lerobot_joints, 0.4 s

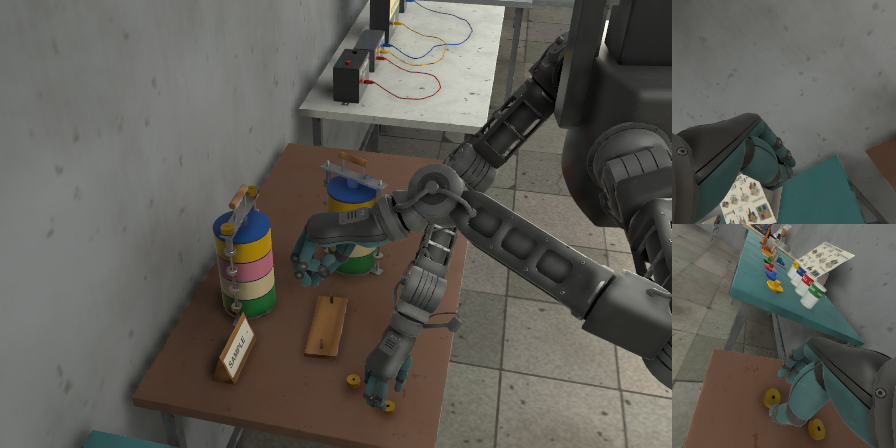R joints 41 -8 -83 68 20 -51 34, 409 250 48, 0 0 -100, 64 77 0, 40, tips 15 19 124, 24 75 125, 6 75 125, -10 40 66. L joints -23 87 35 127 50 -59 46, 533 408 473, 40 13 -91, -91 -3 -40, 0, tips 15 -40 125, 24 -50 126, 7 -51 126, -10 -40 66. Torso joints 409. Base. Camera 430 1193 1125, 7 -81 -58, -100 -8 -1
{"right_j1.pos": 41.0, "right_j2.pos": -8.2, "right_j3.pos": -83.3, "right_j4.pos": 67.8, "right_j5.pos": 20.3, "right_j6.pos": -50.8, "right_j7.pos": 33.5, "right_grip.pos": 42, "right_thumb_x.pos": 14.8, "right_thumb_y.pos": 19.4, "right_thumb_z.pos": 124.1, "right_index_x.pos": 23.9, "right_index_y.pos": 74.6, "right_index_z.pos": 125.0, "right_middle_x.pos": 6.0, "right_middle_y.pos": 74.9, "right_middle_z.pos": 125.0, "right_ring_x.pos": -10.0, "right_ring_y.pos": 40.5, "right_ring_z.pos": 66.0, "left_j1.pos": -22.6, "left_j2.pos": 87.1, "left_j3.pos": 35.4, "left_j4.pos": 127.0, "left_j5.pos": 50.3, "left_j6.pos": -58.8, "left_j7.pos": 45.6, "left_grip.pos": 0, "left_thumb_x.pos": 15.0, "left_thumb_y.pos": -39.7, "left_thumb_z.pos": 124.7, "left_index_x.pos": 23.9, "left_index_y.pos": -50.4, "left_index_z.pos": 125.8, "left_middle_x.pos": 6.5, "left_middle_y.pos": -51.1, "left_middle_z.pos": 125.7, "left_ring_x.pos": -10.4, "left_ring_y.pos": -40.1, "left_ring_z.pos": 66.4, "t1.pos": 409.4, "forward.pos": 0.0, "left.pos": 0.0, "turn_left.pos": 0.0}

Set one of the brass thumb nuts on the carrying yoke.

{"right_j1.pos": 43.3, "right_j2.pos": -8.5, "right_j3.pos": -86.8, "right_j4.pos": 66.8, "right_j5.pos": 22.2, "right_j6.pos": -50.1, "right_j7.pos": 36.6, "right_grip.pos": 42, "right_thumb_x.pos": 14.9, "right_thumb_y.pos": 19.3, "right_thumb_z.pos": 124.2, "right_index_x.pos": 23.9, "right_index_y.pos": 74.7, "right_index_z.pos": 125.0, "right_middle_x.pos": 6.0, "right_middle_y.pos": 74.9, "right_middle_z.pos": 124.9, "right_ring_x.pos": -10.0, "right_ring_y.pos": 40.6, "right_ring_z.pos": 66.1, "left_j1.pos": -22.5, "left_j2.pos": 87.1, "left_j3.pos": 35.5, "left_j4.pos": 127.0, "left_j5.pos": 50.5, "left_j6.pos": -58.9, "left_j7.pos": 45.5, "left_grip.pos": 0, "left_thumb_x.pos": 17.9, "left_thumb_y.pos": -63.3, "left_thumb_z.pos": 114.7, "left_index_x.pos": 20.7, "left_index_y.pos": -39.2, "left_index_z.pos": 120.7, "left_middle_x.pos": 5.6, "left_middle_y.pos": -39.1, "left_middle_z.pos": 119.6, "left_ring_x.pos": -10.4, "left_ring_y.pos": -40.1, "left_ring_z.pos": 63.4, "t1.pos": 408.3, "forward.pos": 0.0, "left.pos": -0.1, "turn_left.pos": 0.0}
